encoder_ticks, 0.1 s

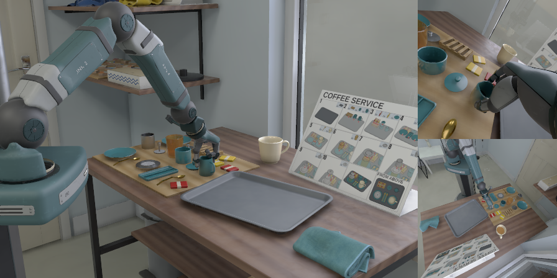R joints -53 48 97 -4 19, 421 525 54, -13 16 -98, 79 61 0, 30, tips 15 16 124, 15 78 125, 6 44 74. Torso joints 623. Base. Camera 508 -963 586, -5 96 -29, 100 4 -2
1443,2598,3149,2006,2269,30,15,16,124,15,78,125,6,44,74,623,0,0,2048

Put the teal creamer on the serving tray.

1442,2598,3149,2006,2269,25,15,19,124,15,74,125,6,44,74,623,0,0,2048
